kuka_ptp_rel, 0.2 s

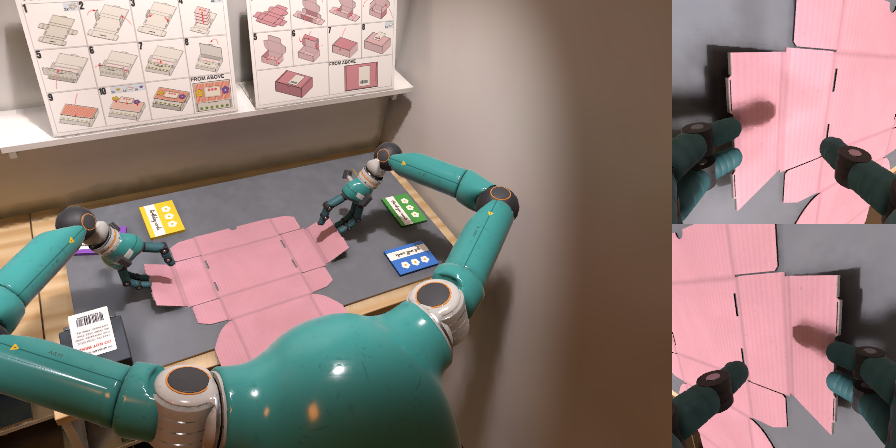R joints 99 87 -74 92 -50 68 -70, 537 -258 82, 1 57 -82, 1 -82 -57, 55, tips 0 -34 145, 12 37 147, -12 38 147. L joints 97 82 -68 98 -57 65 -57, 532 196 79, 0 -57 -82, 1 -82 57, 55, tips 0 34 146, 12 -38 147, -12 -38 147. Torso joints 372. Base. Camera -293 276 1024, 60 -40 -69, -44 -89 13

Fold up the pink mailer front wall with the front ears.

R: PTP_REL {A1 0.00, A2 -0.04, A3 0.02, A4 -0.06, A5 -0.01, A6 0.03, A7 0.00}
R: GRIP(37.4)
R: SET_index({index_x 0.0, index_y -1.4, index_z -0.1})
R: SET_middle({middle_x 0.0, middle_y -2.7, middle_z -1.1})
L: PTP_REL {A1 0.07, A2 -0.12, A3 0.03, A4 -0.15, A5 -0.02, A6 0.10, A7 0.04}
L: GRIP(37.8)
L: SET_index({index_x 0.0, index_y 2.3, index_z -0.9})
L: SET_middle({middle_x 0.0, middle_y 2.8, middle_z -1.1})
